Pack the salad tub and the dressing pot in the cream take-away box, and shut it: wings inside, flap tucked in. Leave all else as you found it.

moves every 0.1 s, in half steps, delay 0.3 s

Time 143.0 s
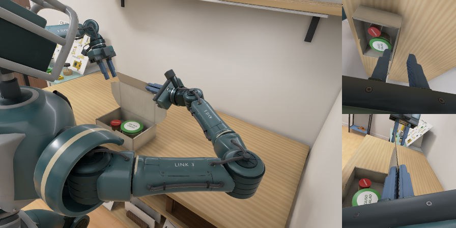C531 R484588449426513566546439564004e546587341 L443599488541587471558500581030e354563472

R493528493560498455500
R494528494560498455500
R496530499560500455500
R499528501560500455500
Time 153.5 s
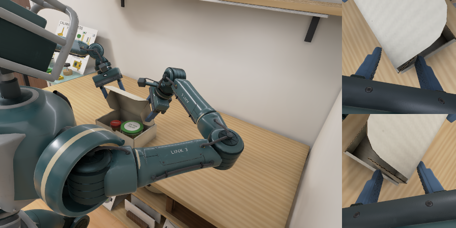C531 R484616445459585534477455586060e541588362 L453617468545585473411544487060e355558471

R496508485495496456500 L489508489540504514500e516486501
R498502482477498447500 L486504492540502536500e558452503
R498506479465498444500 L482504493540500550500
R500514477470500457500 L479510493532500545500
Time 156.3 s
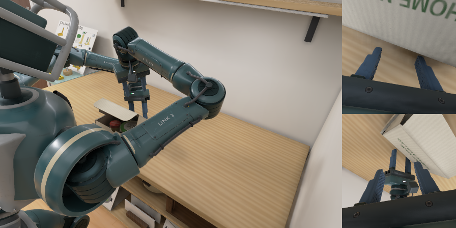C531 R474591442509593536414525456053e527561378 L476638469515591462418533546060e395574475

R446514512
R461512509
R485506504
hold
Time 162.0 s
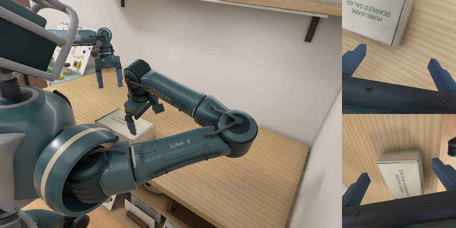C531 R487607418507593537447535423110e542571353 L442608484516591462418533546110e364563475

hold
hold
hold
hold
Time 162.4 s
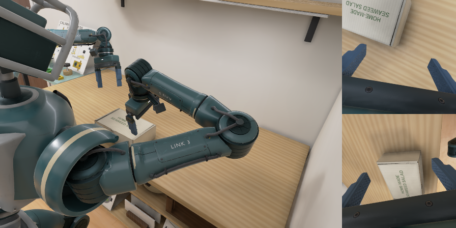C531 R487607418508593536447535422110e542571353 L442608484515591462418533546110e365563475

hold
hold
hold
hold
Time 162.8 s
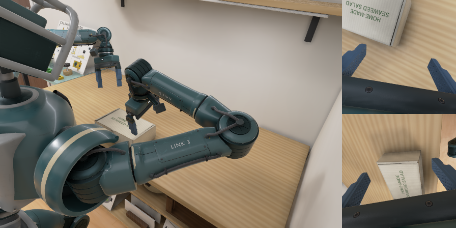C531 R487607418508593536447534423110e542571353 L442608484515591462418533546110e365563475

hold
hold
hold
hold
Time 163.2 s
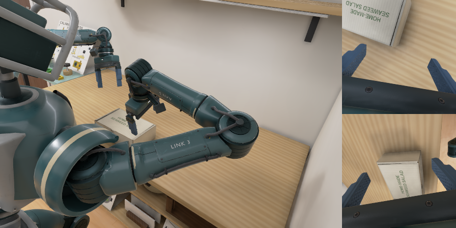C531 R487607418508593536447534423110e542571353 L442608484515591462418533546110e365563475

done
